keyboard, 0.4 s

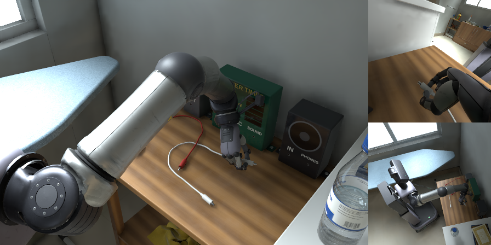R 154 672 656, 51 86 -6, -34 14 -93, 3, tips 14 27 91, 15 48 91, 5 38 53, -8 36 47. Base. Camera 1473, -1 63 78, 100 1 0

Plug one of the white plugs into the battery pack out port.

> a6 r4 w2 q1 x3
